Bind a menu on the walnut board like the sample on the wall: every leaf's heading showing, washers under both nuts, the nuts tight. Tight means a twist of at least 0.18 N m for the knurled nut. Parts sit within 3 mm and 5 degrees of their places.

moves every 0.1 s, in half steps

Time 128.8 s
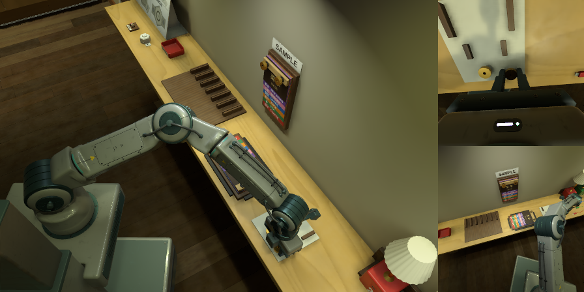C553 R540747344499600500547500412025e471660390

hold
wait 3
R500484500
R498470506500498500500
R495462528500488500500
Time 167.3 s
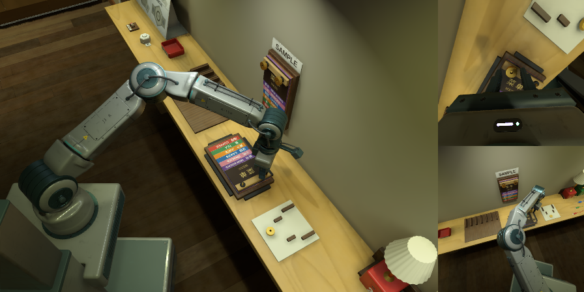C553 R533736404499600499468499405040e450659426

R501496476500462500500
R501498452500476500500
R502496432500472500500
R502496414500466500500
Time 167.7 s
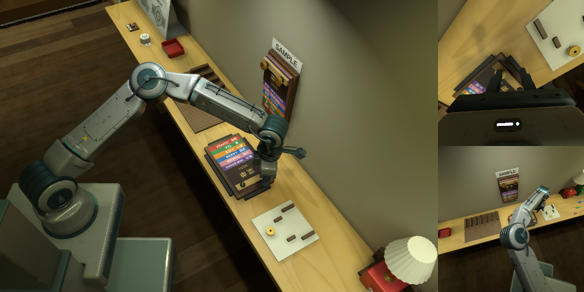C553 R533735395499600500493500400040e452656423

R504498412500462500500e525488459
R502502410500462500500e527492457
R504506408500462500500e527494455
R504512408500460500500e529496451
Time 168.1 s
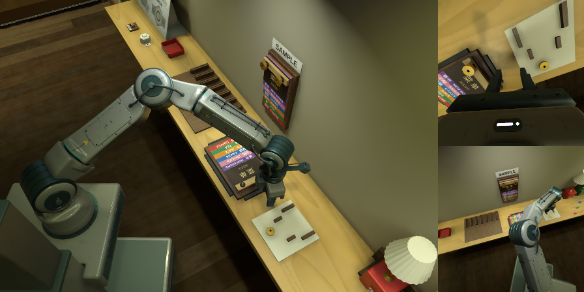C553 R534735377499600500519500402040e458654414

R504518410500462500500
R504520420500466500500
R504516432498472500500
R501510452498478500500
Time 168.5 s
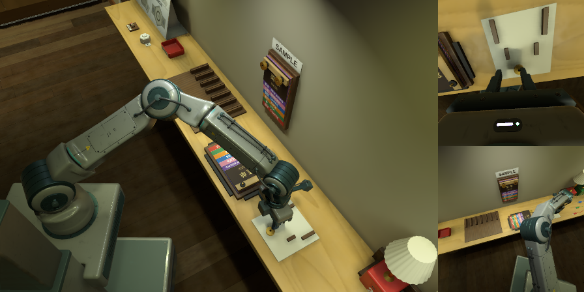C553 R535739361499600500542500409040e463654404

R501506472500486500500
R500502488
hold
hold
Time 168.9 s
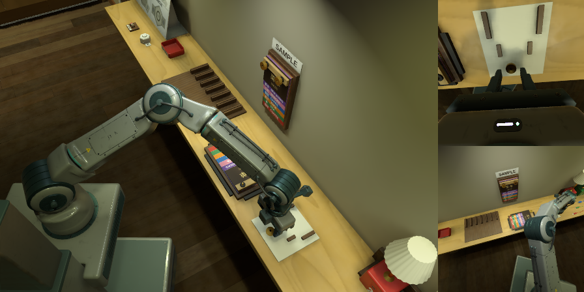C553 R535740357499600500548500412040e464654401

hold
hold
R500512500
R498522498
R498532498
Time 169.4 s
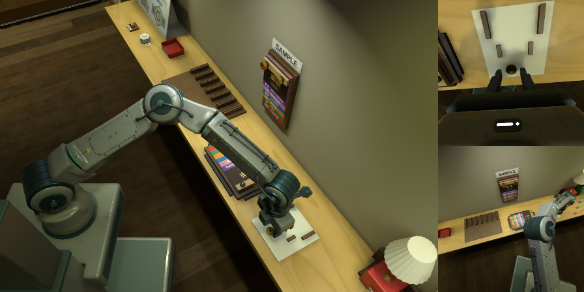C553 R535742357499600500548500412040e465655401

R500532498e506520506
R500526500
R500518500
hold
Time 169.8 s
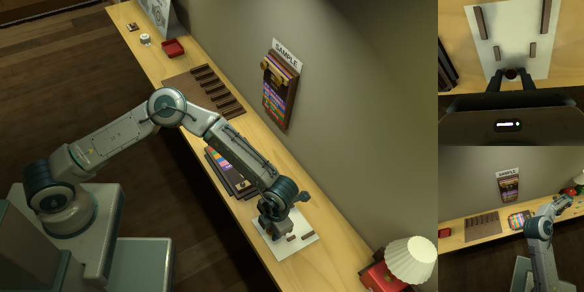C553 R535747357499600500547500412040e466658402

hold
hold
R500500502500500500460
hold
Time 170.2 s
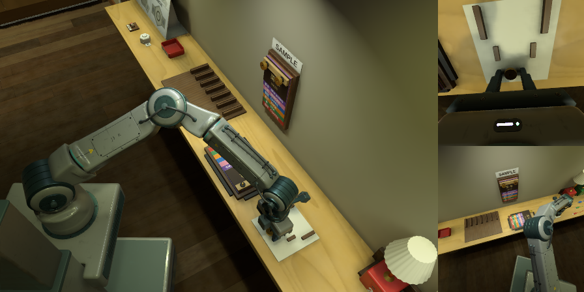C553 R535747357499600500547500412027e466658402

hold
hold
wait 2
R498486500
R496472502500498500500
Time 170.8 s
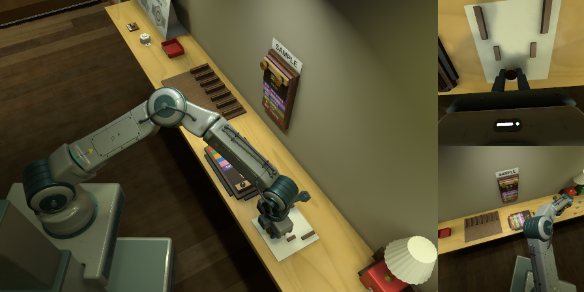C553 R535746357499600500548500412024e466658402

R490462518500490498500
R481464536500480500500
R473470553500470500500
R469474561500464500500
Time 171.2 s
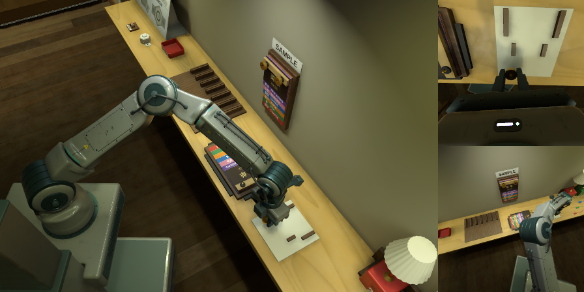C553 R531739365500600500561500420024e461651406

R466476567500462500500e455466541
R464476567500462502500e455468541
R464478567498462502500e455468537
R465476565500464500500e453464531
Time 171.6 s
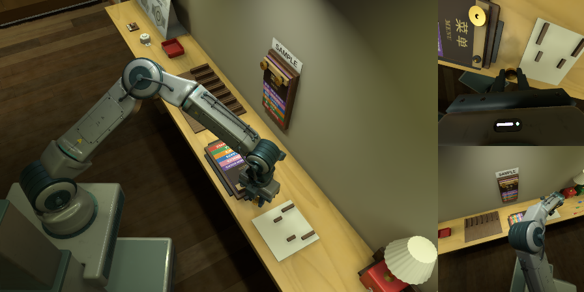C553 R524735378499600499579500439024e452644413

R464478567500464500500
R467478563500464500500
R471480557500466500500
R473484547500472502500
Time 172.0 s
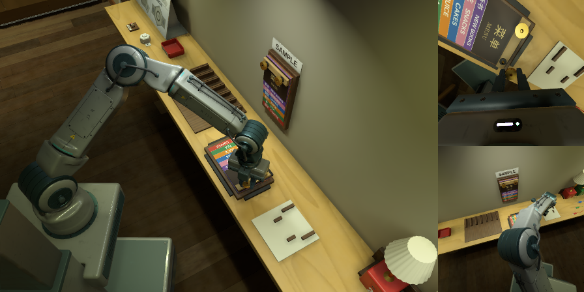C553 R517731390500600499592500460024e442637418

R481488536500482502500
R490492522500488500500
R496496510
hold
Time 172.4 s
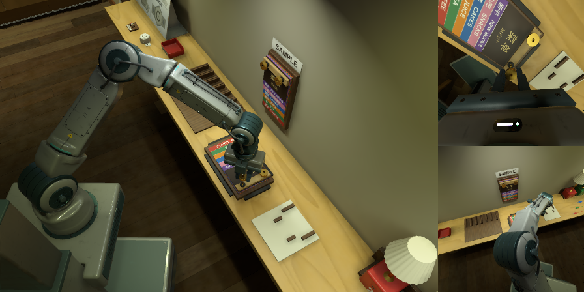C553 R515729394500600499594500467024e439635419

hold
hold
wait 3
R500506500
R500514500
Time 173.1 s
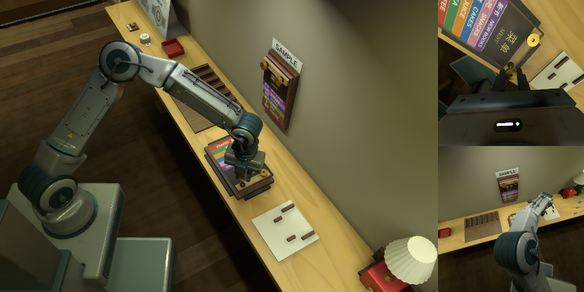C553 R515730394500600499594500467024e439635419

R498526500
R498534500502500502500
R498532500e512518506
R500524498
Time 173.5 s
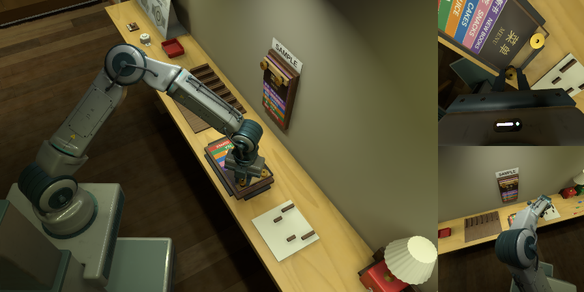C553 R515736394499600500594501467024e441637420

R500514500
R500510500
hold
hold
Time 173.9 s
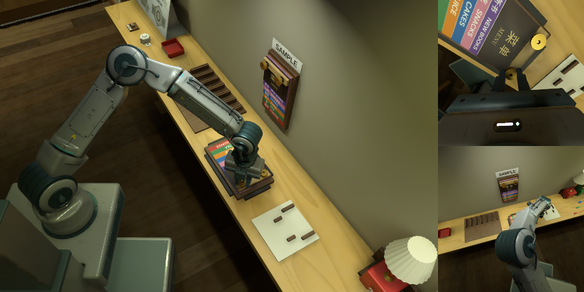C553 R515738394499600500594501467024e442639420

R500502500500544500500
R500500500498586500500
R500500500498612500500e497534534
R500500500500614500500
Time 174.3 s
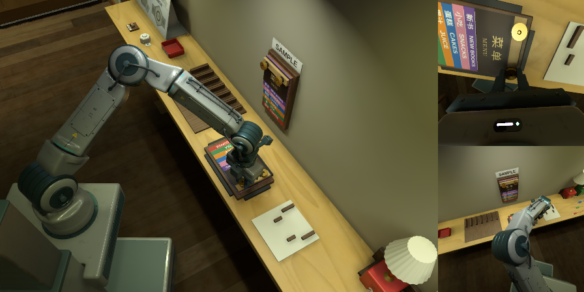C553 R515738394499600500561501421024e441642424

R500500500500614500500e497536532
R500500500498612500500
R500500500498612500500
R500500500500612500500e499536526
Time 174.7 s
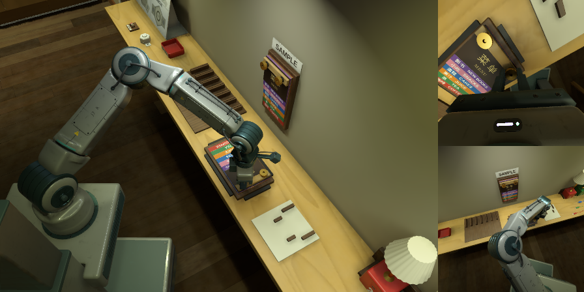C553 R515738394499600500488500401024e441648429

R500500500500614500500
R500500500498614500500
R500500500498612500500e500532520
R500500500498612500500
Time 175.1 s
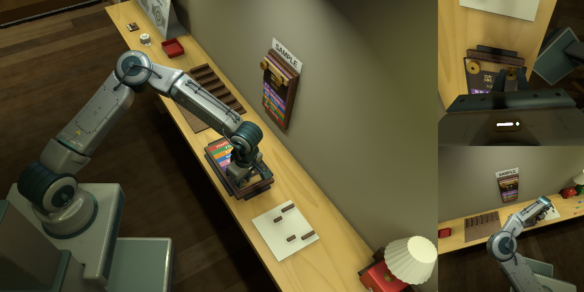C553 R515738394499600500421499438024e441655434

R500500502498612500500e502536518
R500500502500614500500
R500500502500614500500e502532514
R500500502500612500500
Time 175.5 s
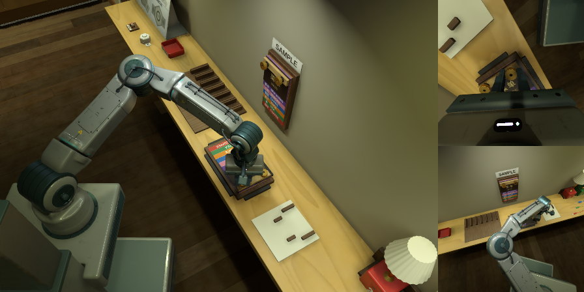C553 R515738394499600499401499513024e441661437

R500500502500612500500e502532512
R500500502500612500500
R500500502500614500500e502526508
R500500502500614500500
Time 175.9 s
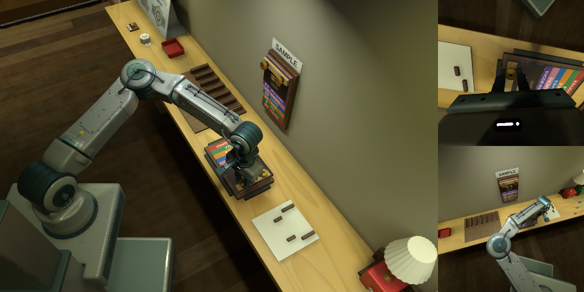C553 R515738394499600500439500579024e441666439

R500500502500614502500e502526508
R500500502500612502500
R500500502500612500500e502524506
R500502502500606500500
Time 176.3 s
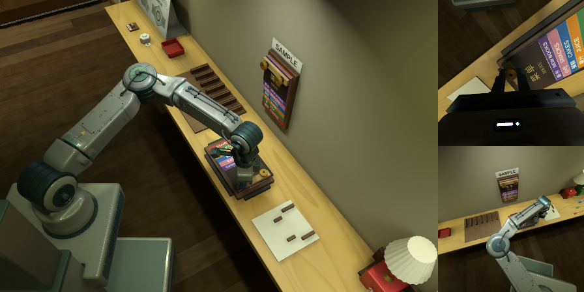C553 R515738394499600500512500599024e441671440

R500500502498570500500
R500500502500530500500
hold
hold
